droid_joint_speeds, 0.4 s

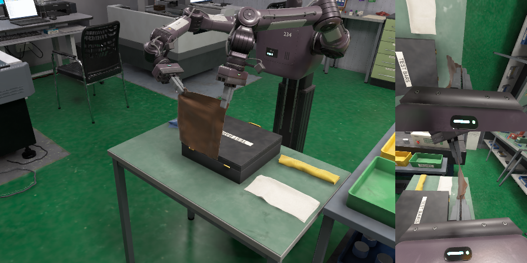R joints 104 30 -114 56 -22 60 -117, 694 -76 335, 9 85 -52, 98 0 17, 2. L joints 123 10 -126 59 -66 28 51, 693 123 341, 34 0 -94, 94 -1 34, 2. Torso joints 710. Base. Camera 1509 734 797, -65 -58 -48, -67 74 1

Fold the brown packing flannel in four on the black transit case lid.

[-0.13, -0.02, 0.00, 0.01, 0.10, -0.12, -0.06, 1.00, -0.12, 0.08, 0.02, 0.09, 0.10, -0.15, 0.04, 1.00, 0.000, 0.000, 0.000, 0.000]
